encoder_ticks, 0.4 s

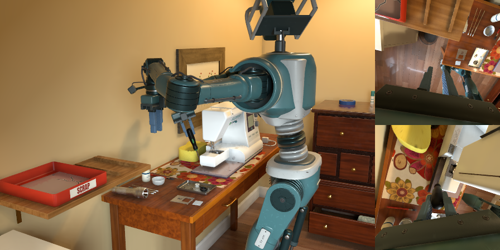R joints 85 24 -101 66 -86 95 -81, 514 -192 951, -27 -18 -95, -79 -52 32, 25. L joints 91 77 -79 123 97 -100 46, 358 328 1095, 1 0 -100, 1 -100 0, 24. Torso joints 469. Base. Camera -365 1397 1382, 48 -85 -21, -87 -49 -2
3018,2321,904,2797,1071,3134,1124,25,3082,2926,1150,3442,3147,916,2575,24,469,0,0,2048

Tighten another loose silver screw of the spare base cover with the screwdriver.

3010,2316,919,2791,1058,3142,541,0,3082,2927,1150,3442,3147,916,2575,25,469,0,0,2048
